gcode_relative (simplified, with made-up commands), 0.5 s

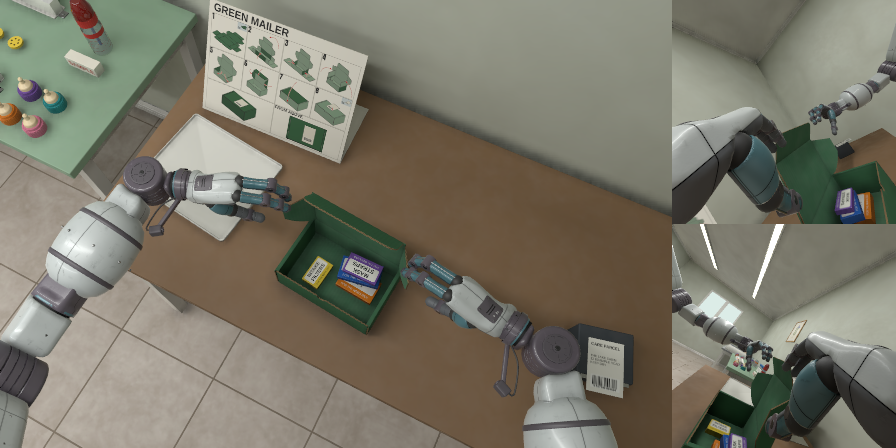R 683 -141 250, 22 74 -64, 18 61 77, 81, tips 21 7 153, 29 109 155, 6 109 154. L 728 207 237, 22 -76 -61, -18 58 -80, 81, tips 22 -7 153, 30 -108 155, 6 -109 154. Base. Camera 339 -93 1260, 37 14 -92, 37 -93 0

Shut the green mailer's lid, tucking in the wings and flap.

T1 G91 G1 X40.5 Y19.6 Z-2.0 A1.2 B-0.5 C-10.9 S80.6
T2 G91 G1 X55.0 Y-23.8 Z1.5 A-0.1 B-0.1 C-5.0 S80.7
